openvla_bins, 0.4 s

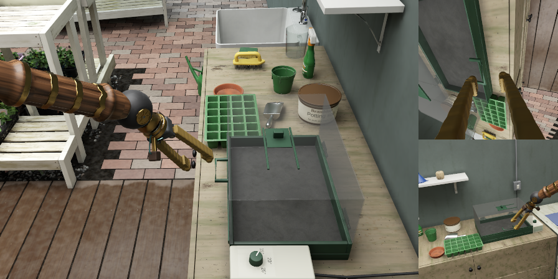R -40 59 1250, 45 41 79, -88 36 31, 55. Camera 983, -4 -79 -61

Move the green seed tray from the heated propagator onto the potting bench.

110 121 113 128 128 128 100
